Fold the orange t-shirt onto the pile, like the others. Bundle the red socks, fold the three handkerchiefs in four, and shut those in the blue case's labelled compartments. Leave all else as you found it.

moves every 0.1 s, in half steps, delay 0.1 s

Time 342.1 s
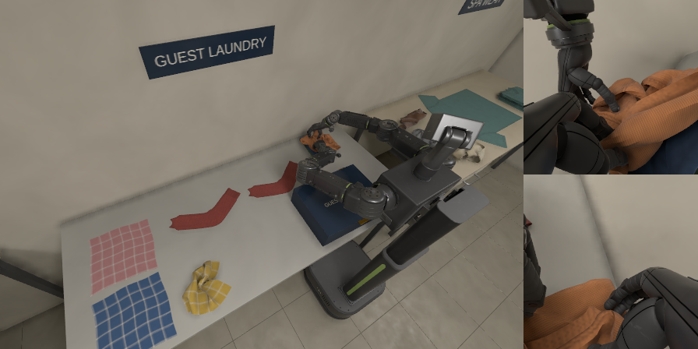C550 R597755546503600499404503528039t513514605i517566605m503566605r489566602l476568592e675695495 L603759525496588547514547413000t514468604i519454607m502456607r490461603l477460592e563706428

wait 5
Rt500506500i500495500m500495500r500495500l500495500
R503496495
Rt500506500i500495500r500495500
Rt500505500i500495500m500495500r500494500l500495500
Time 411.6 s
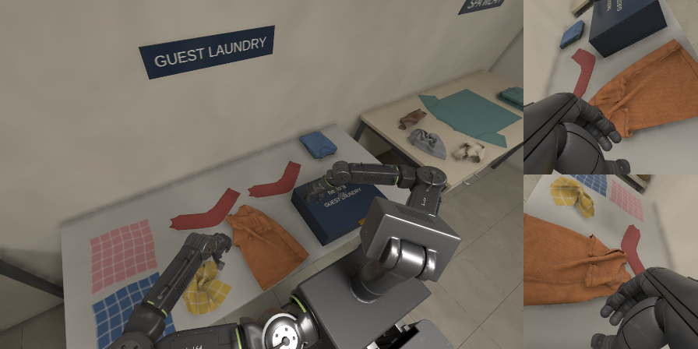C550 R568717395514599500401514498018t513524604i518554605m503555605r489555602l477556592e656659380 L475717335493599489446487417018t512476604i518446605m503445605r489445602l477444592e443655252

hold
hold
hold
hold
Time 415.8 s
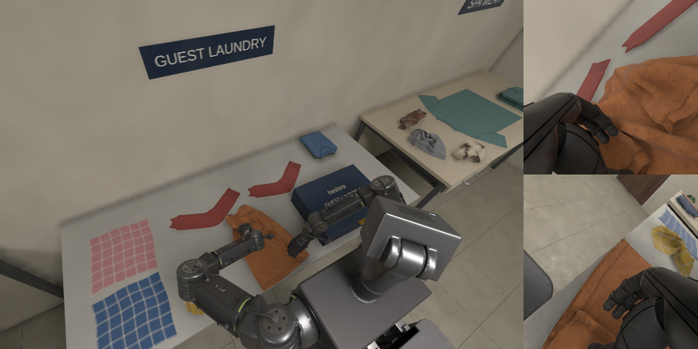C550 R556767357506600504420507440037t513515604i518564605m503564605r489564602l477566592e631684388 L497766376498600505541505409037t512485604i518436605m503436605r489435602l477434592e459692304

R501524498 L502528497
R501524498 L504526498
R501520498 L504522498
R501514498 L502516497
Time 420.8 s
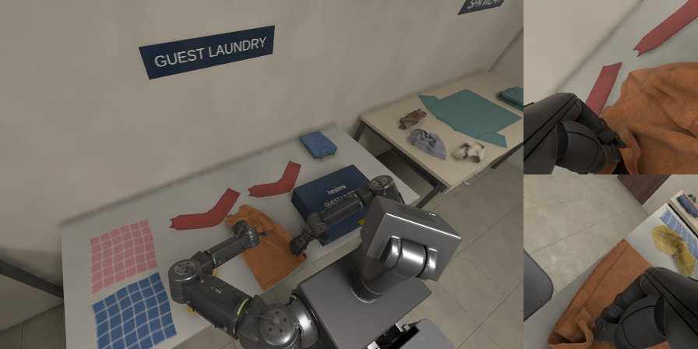C550 R555767356506600504420508440000t513532605i518540605m503539606r489538602l477540592e631683389 L491758376499600505540505409000t510461603i518459605m503459606r489462603l476460592e455685301

R487498486510500487500 L465484484502510485500
R486496485511500485500 L462484482501512482500
R486496485511500485500 L462486482502514480500
R486498488510500487500 L459488483502514480500
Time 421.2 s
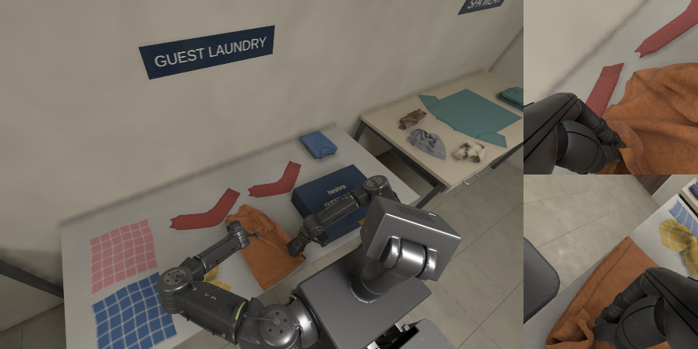C550 R553766354515598511422518441000t513532605i518540605m503539606r489538602l477540592e624685389 L485755374510599505534502406000t510461603i518459605m503459606r489462603l476460592e449681292

R486500488511500488500t507544468 L459492483502514480500e480468463
R486502488510500490500 L456498484502512480500
R486504488510500490500 L456504484504512481500
R486506488509500489500 L458510485505514480500
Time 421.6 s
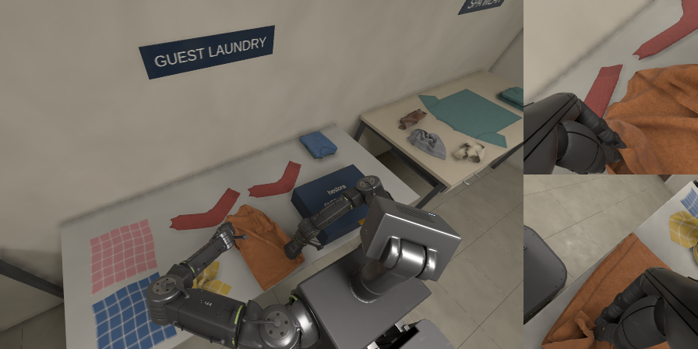C550 R550767353522596517423527442000t513532605i518540605m503539606r489538602l477540592e618686390 L477755371522598505526499404000t509461603i518459605m503458607r489462603l476460592e446676286

R487508486509500489500 L459514483505514480500
R489508487509500489500 L462518485505514480500t511461470
R491508488509500489500 L464520486505512480500
R492508491508500491500e473506498 L460520489506512482500e517424582
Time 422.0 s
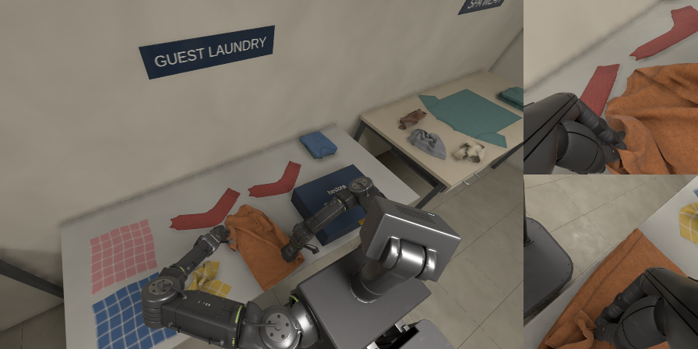C550 R548768351527594521425535443000t513532605i518541605m503539606r489538602l477540592e612688390 L472758369533594505519499402000t509460603i518459605m503458607r489462603l476460592e445673285

R493510492506500494500e470506496 L457518491505510487500e517448570
R495510493505500496500e474506497 L463520488503512488500e514486543
R495510493505500496500 L471526486501512487500e510518519
R497508494505500496500 L474526485500510488500e508526514
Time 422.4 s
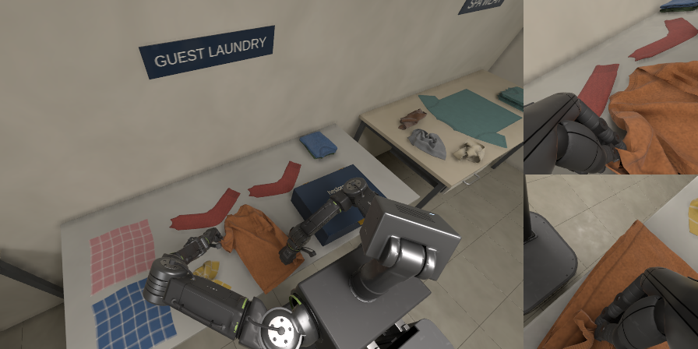C550 R547770350532592524427540445000t513532605i518541605m503539606r489538602l477540592e606690389 L464762367543590506511501401000t509460603i518459605m502457607r489462603l476460592e448665296

R498508496 L479522488499508490500e507526511
R499504497501500498500 L489514491
R501502498 L496506495
hold
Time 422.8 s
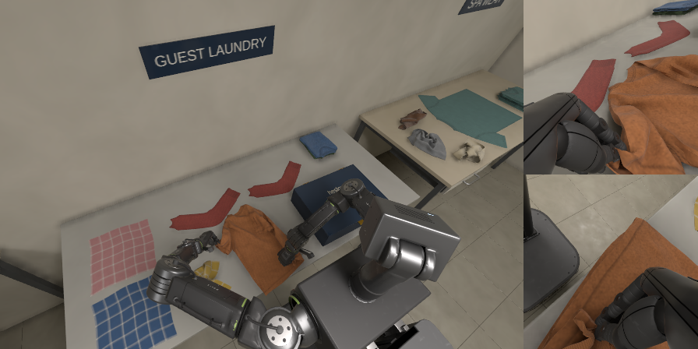C550 R546771349533591525428542445000t513532605i518541605m503539606r489538602l477540592e604690388 L461765366547588503507500400000t509460603i518459605m502457607r489462603l476460592e448668297

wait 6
R503500499t506541472i496476485m502488492r500501500l500501500
Rt503525487i498489494m500498496r500507500l499505501
Rt500502498i499506500m500511499r499515501l499513501
Rt500491500i499513500m500516500r500513500l499514500
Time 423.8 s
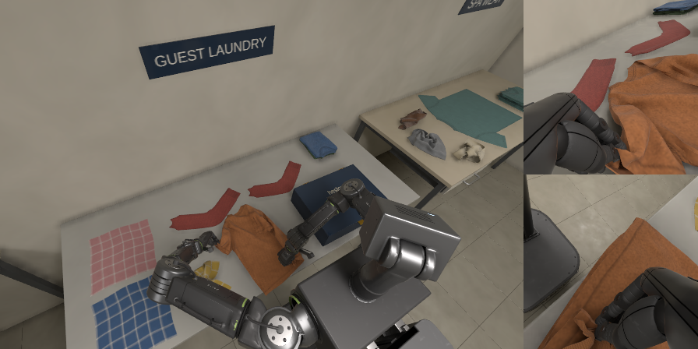C550 R547771349533591525428542445000t513533604i518542605m503539605r489539602l477541592e604690388 L461765365547588503507500400000t509460603i518459605m502457607r489462603l476460592e448668297

Rt500488500i499514499m501515500r501508499l500512500
Rt500488501i500512499r501506499
Rt500495500i500504500m501503500l501504500
hold
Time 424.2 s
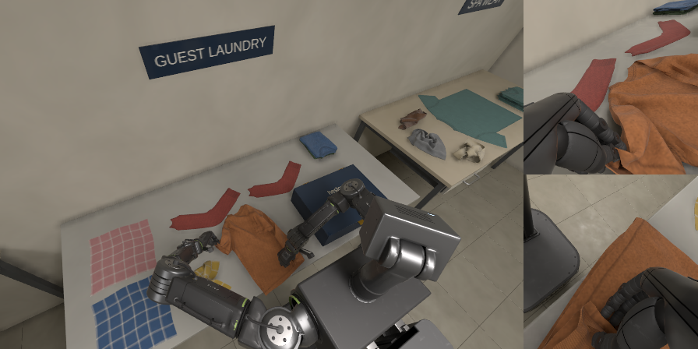C550 R547771349533591525428542445020t513524604i517556605m503556605r490552602l476555592e604690388 L461765366547588503507500400000t509460603i518459605m502457607r489462603l476460592e448668297

R503498499t500501500
Rm500499500
Ri500499500
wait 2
R497494494
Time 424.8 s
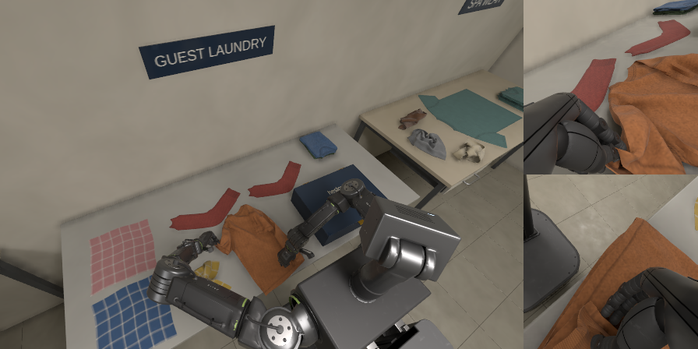C550 R547771349533591525428542445020t513523604i517555605m504555605r489555602l477557592e604690388 L461765366547588503507500400000t509460603i518459605m502457607r489462603l476460592e448668297

R490488490498500503500
R486478485496500507500
R484468484492500509500
R485456487489506515500
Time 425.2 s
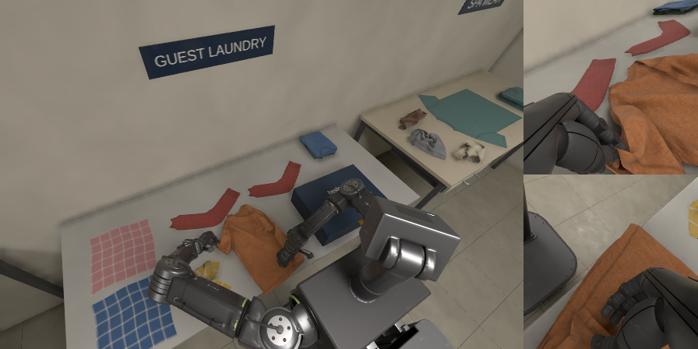C550 R545769348531592524427539445020t513523604i517555605m504555605r489555602l477557592e604690389 L461765366547588503507500400000t509460603i518459605m502457607r489462603l476460592e448668297

R485444489485514521500
R486434492484522523500
R484428495485526521500
R481428501490530517500
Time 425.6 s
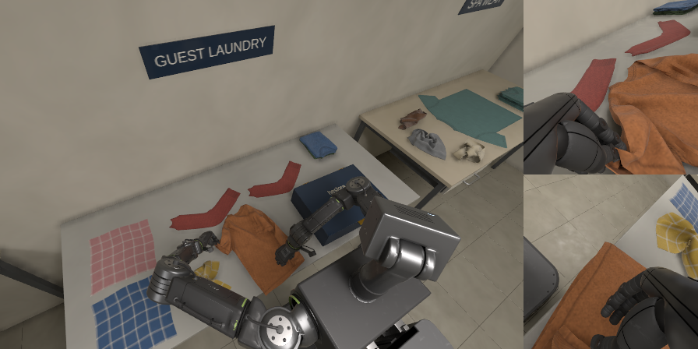C550 R541757345520597513417524450020t513523604i517555605m504555605r489555602l477557592e611687390 L461765366547588503507500400000t509460603i518459605m502457607r489462603l476460592e448668297

R478430506493536512500
R478434510497540510500
R478438510498540508500
R480446511498534508500
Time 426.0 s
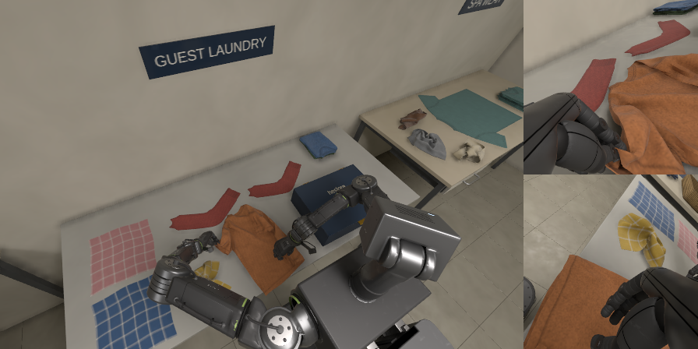C550 R536746347516599506406517470020t513523604i517555605m504555605r489555602l477557592e614686391 L461765366547588503507500400000t509460603i518459605m502457607r489462603l476460592e448668297

R483454509497526505500
R490470506
hold
hold
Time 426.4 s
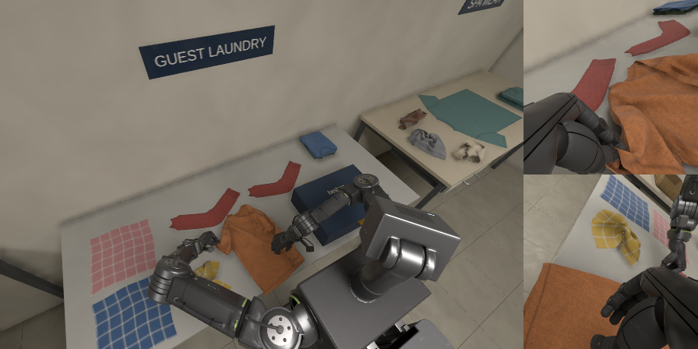C550 R534740348514599503403514480020t513523604i517555605m504555605r489555602l477557592e614685391 L461765366547588503507500400000t509460603i518459605m502457607r489462603l476460592e448668297

hold
R494508487502496501500t500497500i500504500m500504500r500504500l500504500 L504498498
R485518475501490503500t500492500i500508500m500508500r500508500l500508500e471508497 L503498495
R475528463499482502500 L504498493
R470534457498474503500 L502496492e496508491
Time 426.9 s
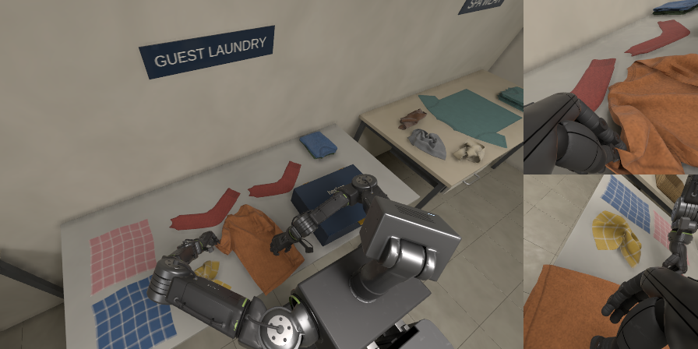C550 R533741346513599503403514478026t513521604i517558605m504559605r489559602l477561592e612685391 L461765365547588503507500400000t509460603i518459605m502457607r489462603l476460592e448668296

R466538450498472503500t500498500 L505496491e495508488
R466540448499470506500 L505496491e496504484
R464544447499470506500 L506498490
R465544449499470506500 L506498490
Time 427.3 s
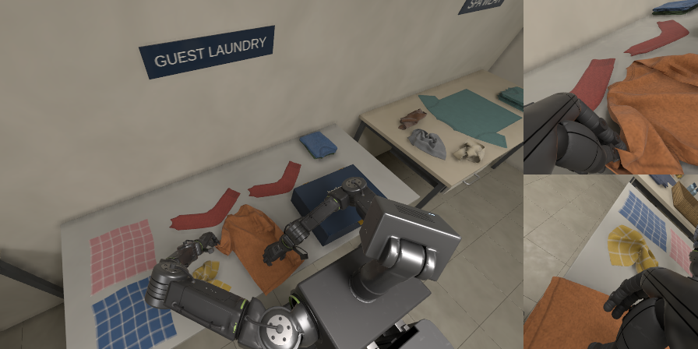C550 R526749337511599504409512461036t513515604i517563605m504563605r489563602l477565592e600690388 L462765364547588504508500400000t509460603i518459605m502457607r489462603l476460592e447669293

R466548450498472503500 L503498488
R472550453498474503500 L501498487e496502486
R475552460498476503500 L496498486e496506484
R481554466498480503500 L495498485
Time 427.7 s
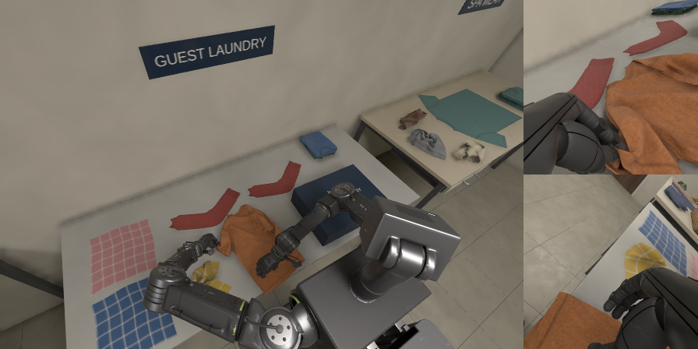C550 R519757329508600505417509446036t513515604i517563605m504563605r489563602l477565592e591695384 L462765362547588504508500400000t509460603i518459605m502457607r489462603l476460592e446669290

R486550473498484503500 L495496485
R489544480498488503500 L494496487
R495528485 L498498492
hold
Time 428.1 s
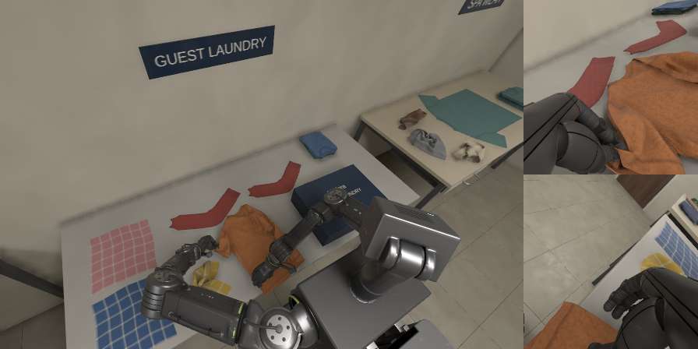C550 R516765325506600504422508438036t513515604i517563605m504563605r489563602l477565592e588698381 L460764360547588504508500400000t509460603i518459605m502457607r489462603l476460592e446669289

hold
hold
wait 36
R501504498
R501510498
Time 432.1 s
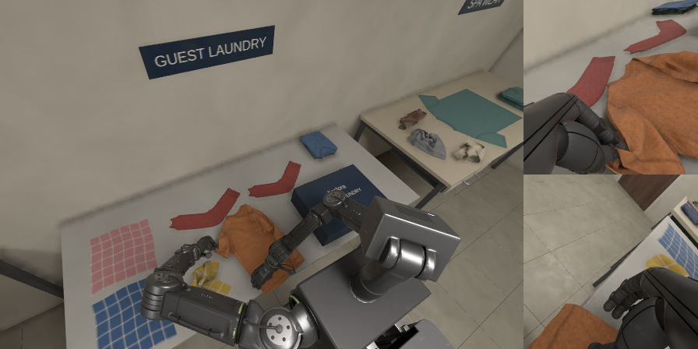C550 R516767324506600504422507437036t513515604i517563605m504563605r489563602l477565592e587699380 L460765359547588503507500400000t509460603i518459605m502457607r489462603l476460592e445669288

R499518497
R499522497
R499526497
R499526497
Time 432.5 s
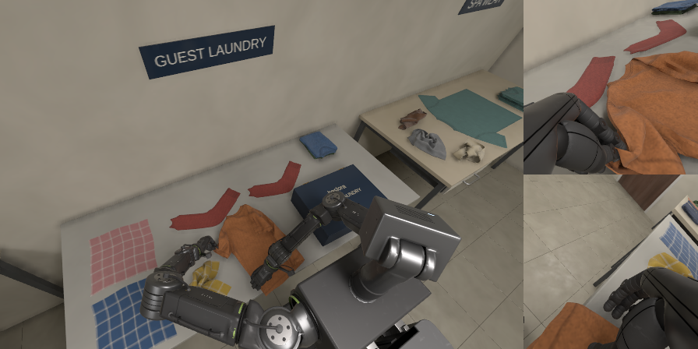C550 R515770324506600504422507437036t513515604i517563605m504563605r489563602l477565592e587700379 L460765359547588503507500400000t509460603i518459605m502457607r489462603l476460592e445669288

R501522498
R501516498
R501510498
hold
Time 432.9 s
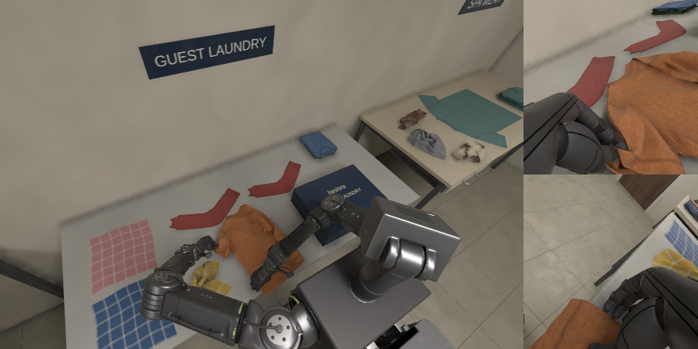C550 R515774323506600504422507437035t513515604i517563605m504563605r489563602l477565592e586702377 L460765359547588504507500400000t509460603i518459605m502457607r489462603l476460592e445669288

L503498499
hold
Ri501502501 L503498499
Rm499501501
Rt500505500i500497501m500496501r500495500l500496500
R506504501i500496500
Ri500495500m500495500
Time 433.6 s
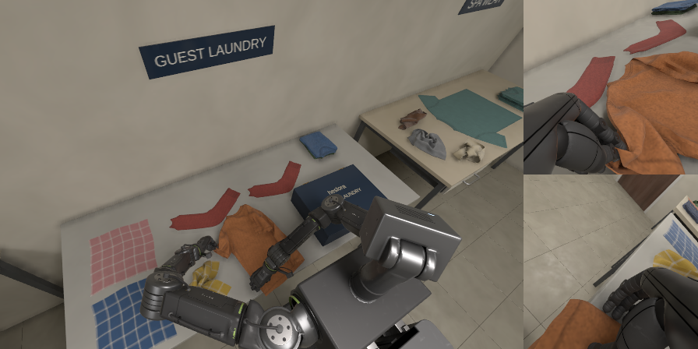C550 R514774323505600504422506437032t513517604i518561605m503561605r489561602l477563592e586702377 L460765359547588504507500400000t509460603i518459605m502457607r489462603l476460592e445669288

R508504502t500504500i500494500m500494500r500495500l500496500
R509504505t500504500m500495500l500496500
R509504505i500495500m500495500r500495500l500495500
R509506505t500504500i500494500m500494500r500495500l500495500
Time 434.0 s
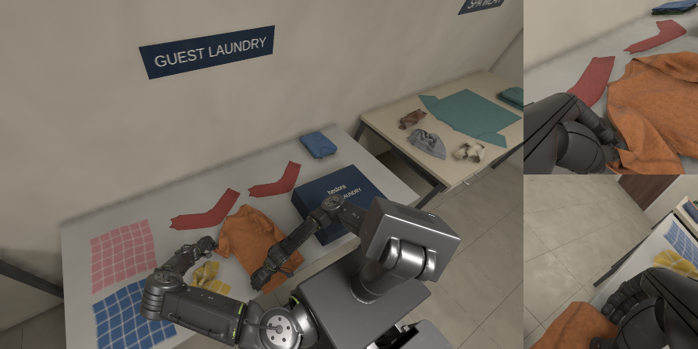C550 R515774323505600504422506437023t513521604i518557606m503556606r489556602l477559592e587702378 L460765359547588504507500400000t509460603i518459605m502457607r489462603l476460592e445669288

Rt500504500i500494500m500495500l500494500
R509506505t500504500i500494500m500495500r500495500l500494500
R509506505t500504500i500493499m500494499r500495500l500494500
R509506505t500504500i500493499m500494500r500495500l500494500
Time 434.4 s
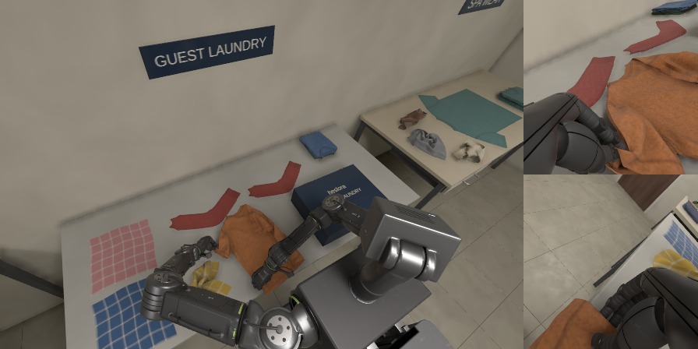C550 R515774324505600504422506437014t513525604i518553606m504550606r489551602l477553592e587702378 L460765359547588504507500400000t509460603i518459605m502457607r489462603l476460592e445669288

R509506505t500504500i500493500m500495500r500495500l500494500
Rt500505500i500495500m500495500r500495500l500494500
Rt500505500i500495500m500494500r500495500l500494500
Rt500506499i500493498m500494499r500495500l500494499
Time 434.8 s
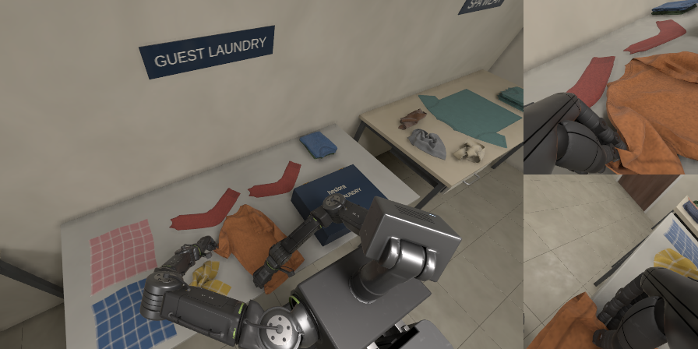C550 R516774324505600504422506437004t513528605i518546606m503544606r489545602l477546592e588702378 L460765359547588503507500400000t509460603i518459605m502457607r489462603l476460592e445669288

Rt500506499i500493498r500495500
Rt500510497m500497498r500496500
Rt503528488i498485494m501492496
Rt506542474i497476487m501488492
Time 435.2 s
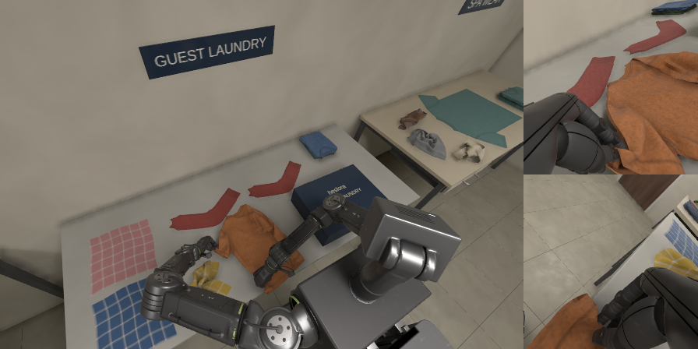C550 R516774324505600504422507437001t513529605i518544606m503542606r489539602l477540591e588702378 L460765359547588504507500400000t509460603i518459605m502457607r489462603l476460592e445669288

Rt507545468i496473484m502486491
Rt507546468m501485491
Rt507545468
hold
R503504502i497473484m502484491 L504496500
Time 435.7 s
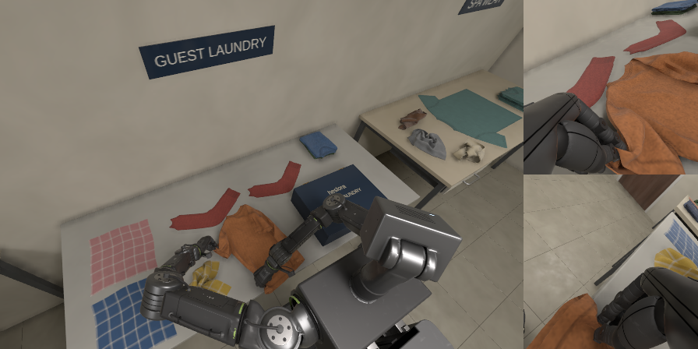C550 R516774325505600504422507437000t513531605i518543606m503543606r489538602l477540591e588702378 L460764359547588504507500400000t509460603i518459605m502457607r489462603l476460592e445669288

R507494504499500502500 L510488506500498504500e498496492
R509484508498500503500 L516480512499494509500e497488494
R513474510496500507500 L524470519499490513500
R515466511495500509500 L531464523497488517500
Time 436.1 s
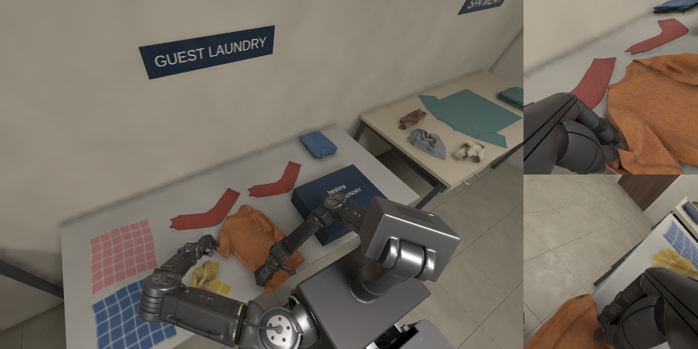C550 R517773325504600503422505437000t513531605i518543606m503543607r489538602l477540591e589702379 L462763361544590504510500400000t509460603i518459605m502457607r489462603l476460592e445669287

R516464512493500508500 L535460527496488519500
R518464513493500508500 L537460528498488520500
R517470514493500508500 L538462531498488520500
R517476514493500508500 L539466532496486519500
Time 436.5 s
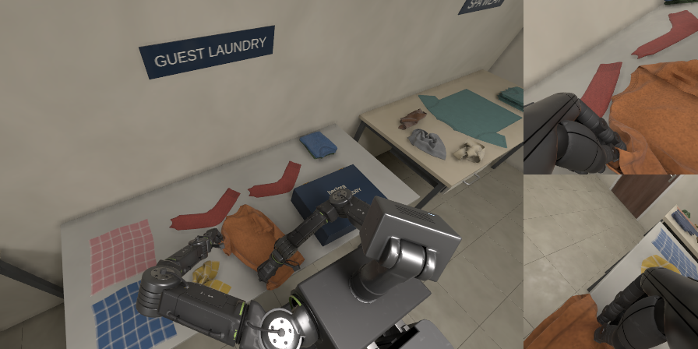C550 R520766328499600499422499437000t513531605i518543606m503543607r489538602l477540591e595698383 L468755366532595506518500402000t509460603i518459605m502457607r489462603l476460592e445661290

R519480515492500509500 L543468534494486518500
R521484515492500509500 L543472534494486518500e515482541
R522488518493500508500 L544474535496488519500e516494540
R520490516493500508500e526480515 L545480533496488519500e518504541
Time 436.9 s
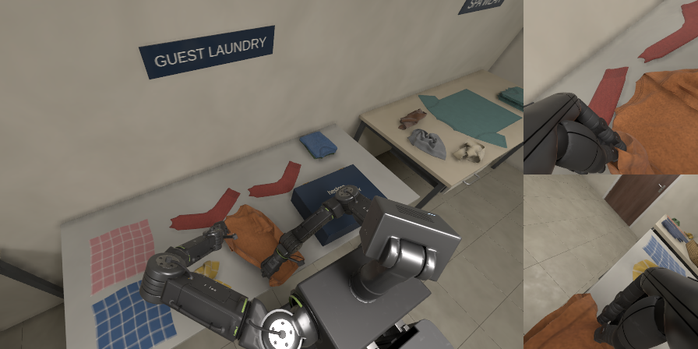C550 R522763330494600495423492437000t513531605i518543606m503543607r489538602l477540591e600696385 L473751372522597506526500403000t509460603i518459605m502457607r489462603l476460592e447657295

R520494516493500508500 L546486536494488518500e521512547
R520494516493500508500 L547490539494488518500e524520551
R522498518494500506500 L547494539494488518500e527524553
R522500518494498506500e515490506 L547498539495488516500e530530552
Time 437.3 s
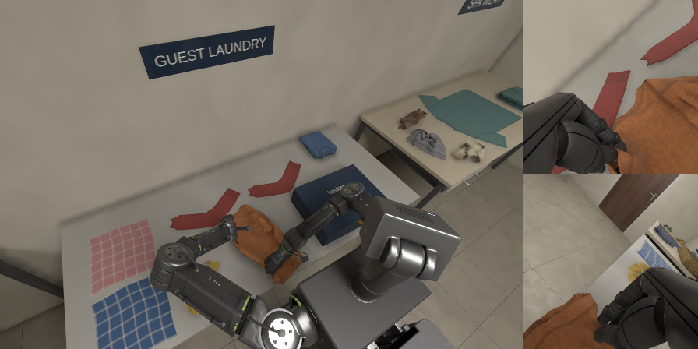C550 R525762333489599492423486438000t513531605i518543606m503543607r489538602l477540591e605693387 L481749378511599504532500405000t509460603i518459605m502457607r489462603l476460592e451659303

R523502516494498506500e520480509 L547502539495488516500e534532552
R521502515493500508500e516476509 L545506538494488515500
R521506515493500508500 L543512537493488517500
R521508515493500508500m502483490 L543516537493488517500
